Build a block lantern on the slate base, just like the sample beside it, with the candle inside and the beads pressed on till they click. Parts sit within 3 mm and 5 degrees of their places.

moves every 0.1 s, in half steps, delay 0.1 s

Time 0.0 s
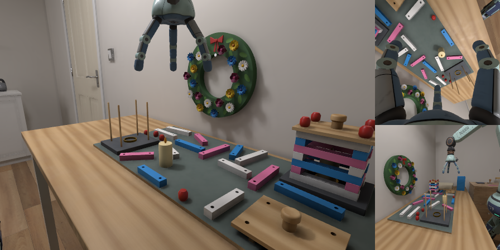C515 R488497368500600500410500544142t500418647i571541647m429541647e419404328

hold
B502502495
B506505482
B511510465
B515514451
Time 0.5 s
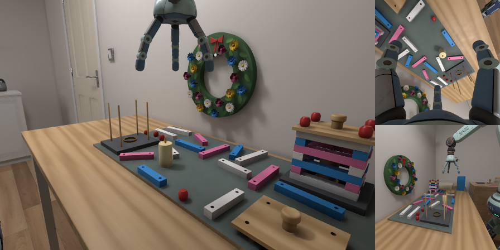C515 R491497366499600500413500549142t500418647i571541647m429541647e419404330

B519518440
B522519434
B522519434
B520517439
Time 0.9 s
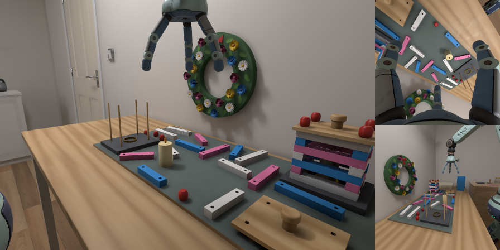C515 R496497360499600500424500565142t500418647i571541647m429541647e419404338

B516514449
B511510463
B506506481
hold
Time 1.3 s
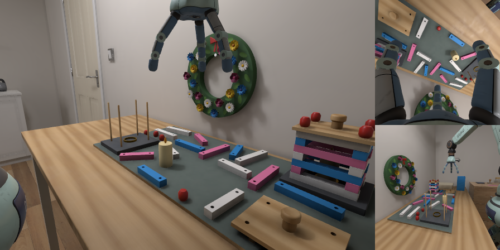C515 R499497356499600500432500573142t500418647i571541647m429541647e420404342

hold
hold
hold
hold
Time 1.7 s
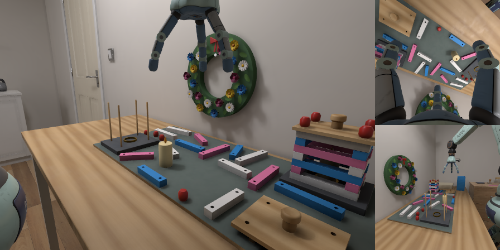C515 R499497355499600500432500573142t500418647i571541647m429541647e420404342

R510514510t500505500i495497500m505497500
R522526520501502502500t500512500i490494500m510494500
R528532526t500511500i490494500m510494500
R529532527503502501500t500509499i491495499m509495499
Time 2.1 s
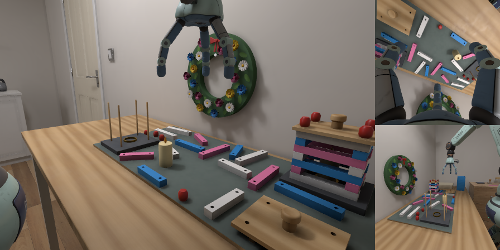C515 R503502359498600500432499574126t500429647i562535647m438535647e426406344

R526530527503502501500t500506500i491495500m509495500
R525530525503504501500t500505500i490495500m510495500
R527532524t500506500i490494500m510494500
R527532524t500507500i490494500m510494500
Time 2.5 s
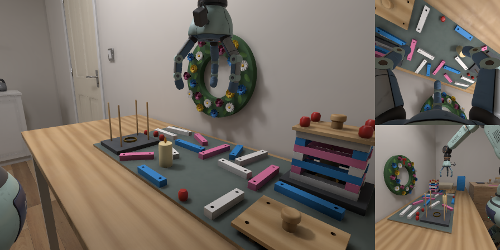C515 R509509365498600502434497575104t500436647i550529647m450529647e434410346

R525530525503502501500t500508500i490494500m510494500
R525530525503504501500t500508500i490494500m510494500
R527532524t500508500i490494500m510494500
R528532526501502502500t500509500i490494500m510494500
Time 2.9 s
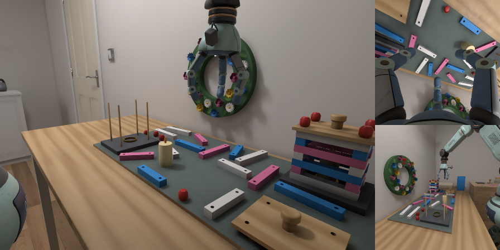C515 R515515370497600503435496576079t500446647i539522647m461522647e441415349

R526532527503502501500t500509500i489494500m511494500
R525532525503502501500t500511500i490494500m510494500
R527530524t500512500i495497500m505497500
R527530524502502499500t500512500i496498500m504498500
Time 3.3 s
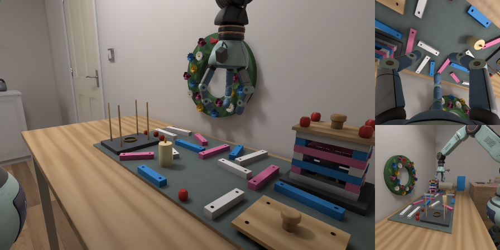C515 R521522375496600504436494577054t500459647i528516647m472516647e449421352

R525530525502504499500t500509500i499499500m501499500
R525532525503504501500t500509497i485492495m515492495
R527532524t500505500i499500500m501500500
R527532524503502501500t500510498i489494496m511494496
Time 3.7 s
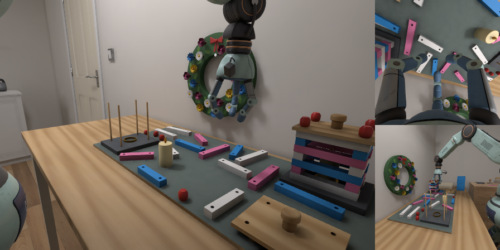C515 R527529381495600505438493578034t500470645i519511645m481511645e455428355

R528530526t500500501i506503502m494503502
R528530526500502500500
R525530525503502501500
R525532525503502501500
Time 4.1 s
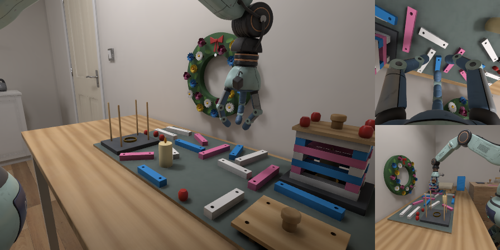C515 R533536386494600506439492579040t500471646i524514646m476514646e462436358

R527530524502504499500
R525530525
R525532525503502501500
R527532524
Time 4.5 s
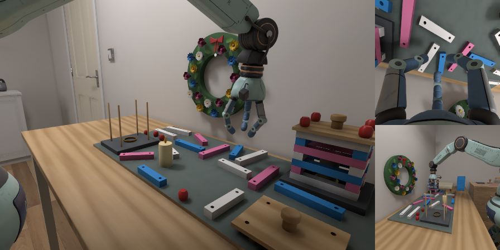C515 R538542392494600507441490580042t500471646i525514647m475514647e467445361

R527532524503502501500
R525532525
R525532525503502501500
R525530525503504501500
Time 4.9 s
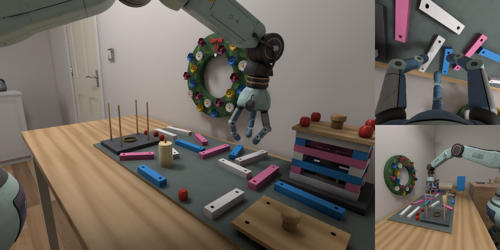C515 R544549397493599509442489581042t500471646i525514647m475514647e472457364

R526528522
R522524520
R511514512
hold
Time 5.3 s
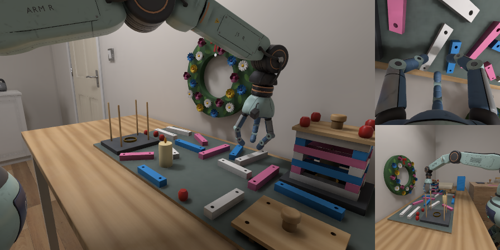C515 R548554401493599510443488581042t500471646i525514647m475514647e475467365

R500500500
R502500499
hold
hold
